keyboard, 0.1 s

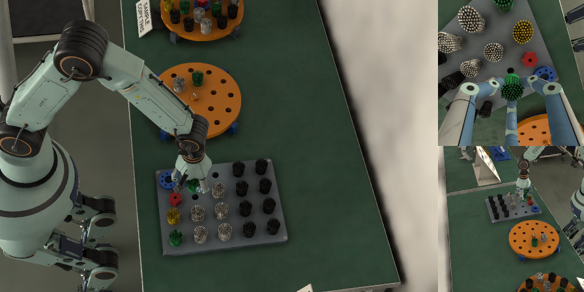R -29 1548 850, 1 100 0, -58 0 81, 28, tips 0 -21 146, 21 11 146, -18 12 146. Base. Camera 1649, 2 85 53, 100 -3 0

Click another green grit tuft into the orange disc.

> a3 r13 w15 e1 x15 thumb 0 1 -1 index -1 -1 -2 middle 2 -2 -2
